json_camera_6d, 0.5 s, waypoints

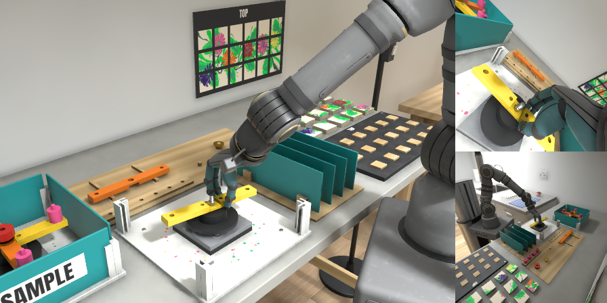R -10 85 787, -3 91 42, -60 -35 72, 19, tips 13 23 104, 21 54 105, 5 54 105. Base. Camera 478, 0 -90 -43
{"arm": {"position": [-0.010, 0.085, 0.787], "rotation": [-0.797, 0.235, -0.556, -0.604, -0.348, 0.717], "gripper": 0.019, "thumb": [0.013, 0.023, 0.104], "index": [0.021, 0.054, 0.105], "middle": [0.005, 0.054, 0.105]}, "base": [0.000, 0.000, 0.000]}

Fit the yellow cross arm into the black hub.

{"arm": {"position": [-0.012, 0.086, 0.789], "rotation": [-0.737, 0.267, -0.620, -0.675, -0.323, 0.663], "gripper": 0.004, "thumb": [0.014, 0.040, 0.099], "index": [0.019, 0.047, 0.103], "middle": [0.005, 0.047, 0.102]}, "base": [0.000, 0.000, 0.000]}
